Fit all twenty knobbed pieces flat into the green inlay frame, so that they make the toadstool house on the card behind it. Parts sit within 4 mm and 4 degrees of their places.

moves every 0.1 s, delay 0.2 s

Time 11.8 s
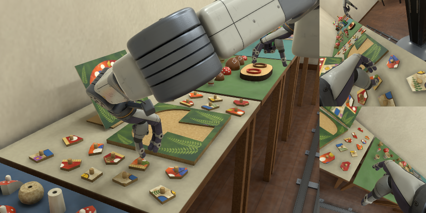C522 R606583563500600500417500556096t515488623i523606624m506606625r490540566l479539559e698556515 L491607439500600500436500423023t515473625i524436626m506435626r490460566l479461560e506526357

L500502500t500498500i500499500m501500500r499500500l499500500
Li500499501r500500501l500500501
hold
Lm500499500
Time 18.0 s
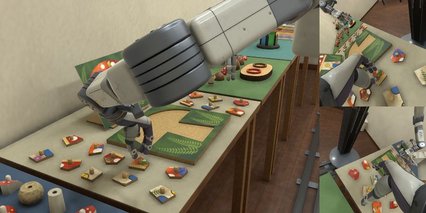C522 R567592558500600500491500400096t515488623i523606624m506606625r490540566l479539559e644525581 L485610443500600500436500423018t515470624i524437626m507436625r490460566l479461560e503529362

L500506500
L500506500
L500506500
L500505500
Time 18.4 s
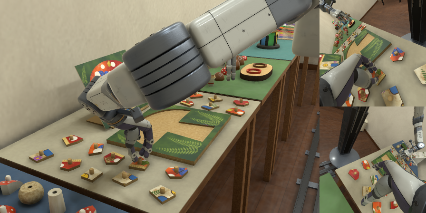C522 R567592558500600500491500400096t515488623i523606624m506606625r490540566l479539559e644525581 L485613443500600500436500423018t515470624i524437626m507436625r490460566l479461560e503530363

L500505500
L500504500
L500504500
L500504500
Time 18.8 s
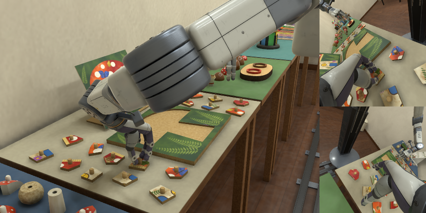C522 R567592558500600500491500400096t515488623i523606624m506606625r490540566l479539559e644525581 L485615443500600500436500423018t515470624i524437626m507436625r490460566l479461560e503532364

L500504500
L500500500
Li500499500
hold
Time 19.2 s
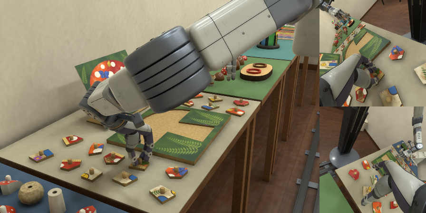C522 R567592558500600500491500400096t515488623i523606624m506606625r490540566l479539559e644525581 L485615443500600500436500423019t515470624i524437626m507436625r490460566l479461560e503532364

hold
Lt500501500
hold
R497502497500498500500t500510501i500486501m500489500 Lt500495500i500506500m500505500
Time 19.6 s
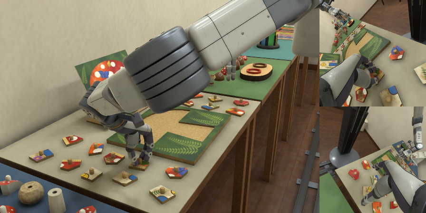C522 R567592558500600500491500400096t515488623i523606624m506606625r490540566l479539559e644525581 L485615443500600500436500423019t515470624i524436626m507436625r490460566l479461560e503532364

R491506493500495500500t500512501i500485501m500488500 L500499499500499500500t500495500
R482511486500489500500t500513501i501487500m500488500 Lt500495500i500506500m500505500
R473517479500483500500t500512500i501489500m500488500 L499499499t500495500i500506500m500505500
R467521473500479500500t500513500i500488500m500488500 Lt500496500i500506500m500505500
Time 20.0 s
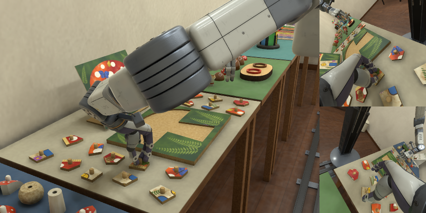C522 R564594556500600500499500400078t515499624i523591625m506595625r490540566l479539559e639528581 L485615443500600500436500423010t515466624i524441626m507441625r490460566l479461560e503532363

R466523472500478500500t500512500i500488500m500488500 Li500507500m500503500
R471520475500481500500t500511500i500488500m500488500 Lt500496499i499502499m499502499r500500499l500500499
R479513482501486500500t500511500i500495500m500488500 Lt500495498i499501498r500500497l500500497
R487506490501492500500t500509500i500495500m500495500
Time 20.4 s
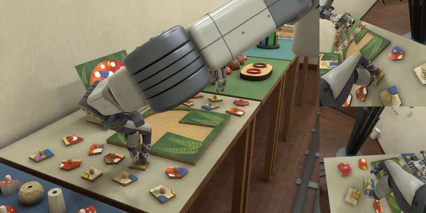C522 R551603545500600499527499404049t515514624i524576625m506580625r490540566l479539559e618537576 L485615443500600500436500423005t515464625i524446627m507443626r490460566l479461560e504531363

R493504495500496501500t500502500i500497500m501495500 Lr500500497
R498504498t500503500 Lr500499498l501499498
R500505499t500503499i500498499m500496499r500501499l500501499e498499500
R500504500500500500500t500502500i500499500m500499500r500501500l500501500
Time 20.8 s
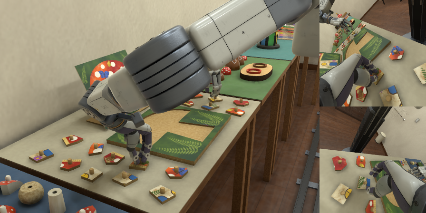C522 R547605542500600499535500406036t515521625i524571625m507572625r490540566l479539559e613538574 L485615443500600500436500423004t515463624i524445625m506443626r490460563l479461557e503532363

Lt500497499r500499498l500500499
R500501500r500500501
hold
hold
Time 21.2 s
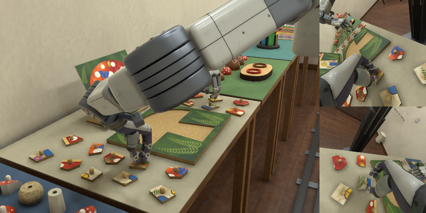C522 R547606542500600499535500406033t515523624i524570625m507571625r490540566l478540559e612538574 L485615443500600500436500423004t515463624i524445625m506443626r490459561l479460555e503531363

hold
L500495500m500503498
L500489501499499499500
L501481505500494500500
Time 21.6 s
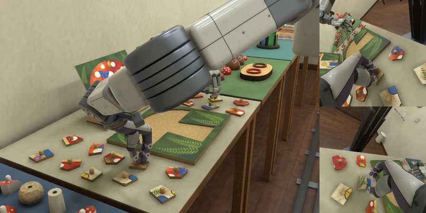C522 R547606542500600499535500406033t515522624i524570625m507571625r490540566l478540559e612538574 L485615443500600500436500423004t515463624i524445625m506443625r490458560l479460555e504531363

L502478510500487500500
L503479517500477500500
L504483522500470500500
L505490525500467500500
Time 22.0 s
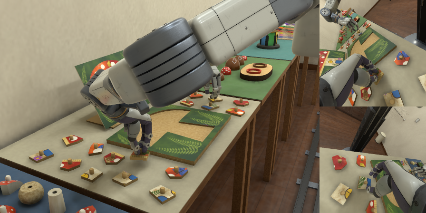C522 R547606542500600499535500406033t515522624i524570625m507571625r490540566l478540559e612538574 L486608445500600500446500416004t515464624i524445625m506443625r490458560l479460555e504529361

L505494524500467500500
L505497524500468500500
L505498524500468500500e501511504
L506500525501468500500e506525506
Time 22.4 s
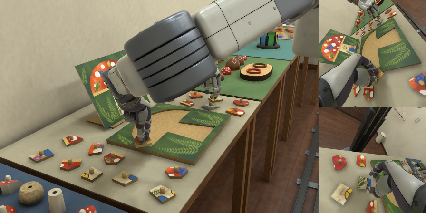C522 R547606542500600499535500406033t515522624i524570625m507571625r490540566l478540559e612538574 L487604455500600499488499401004t515464624i524445625m506443625r490458560l479460555e504526359

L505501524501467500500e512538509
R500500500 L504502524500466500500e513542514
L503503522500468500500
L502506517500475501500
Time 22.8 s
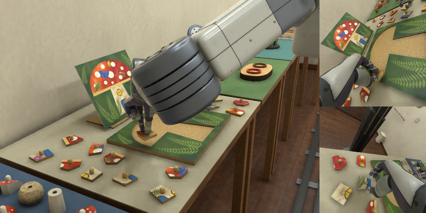C522 R547606542500600499535500406033t515522624i524570625m507571625r490540566l478540559e612538574 L490604465501600500532500405004t515464624i524445625m506443625r490458560l479460555e506535361

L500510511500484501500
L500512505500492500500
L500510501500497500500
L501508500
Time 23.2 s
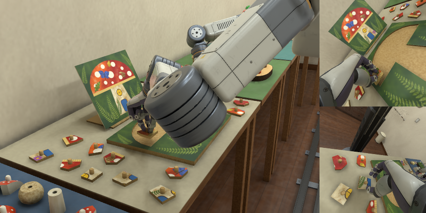C522 R547606542500600499535500406033t515522624i524570625m507571625r490540566l478540559e612538574 L491607471501600500560500420004t515464624i524445625m506443625r490458560l479460555e510549369

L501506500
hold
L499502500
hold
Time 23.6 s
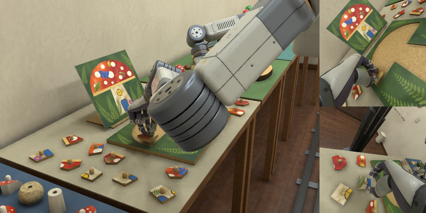C522 R547606542500600499535500406033t515522624i524570625m507571625r490540566l478540559e612538574 L491609471501600500560500420004t515464624i524445625m506443625r490458560l479460555e511550369

hold
hold
R500510500t500505500i500495500m500495500 L500503500501501500500
R501519501 L499506500502502499500t499496499i500501500
R501521500t500505500i500495500m500495500 L499507500
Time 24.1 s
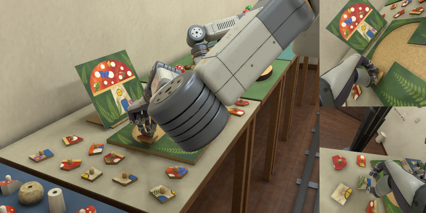C522 R547607542499600499535500406031t515523625i524569626m507570625r490540566l478540559e612538574 L491610472500600501560500420004t515464624i524445625m506443625r490458560l479460555e511550369

R500516500t500505500i500494500m500494500 L499506500
R500510500t500505500i500495500m500495500 L501504499
R500506500t500504500i500494500m500494500 L501502497
R500502500t500505500i500494500m500494500 L500501497
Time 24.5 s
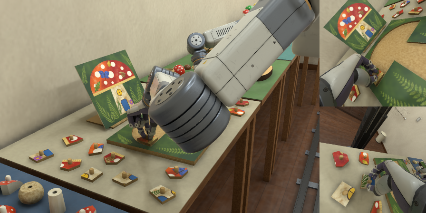C522 R547614542500600499535499406017t515530625i524562626m507563626r490540566l478540559e611541572 L490613471502600502559501419004t515463624i524445625m506443625r490458560l479460555e512550369

Rt500505500i500494500m500494500 L500500497
Rt500505500i500494500m500494500 L500500497
Rt500505500i500494500m500494500
Rt500504499i499498499m500498499
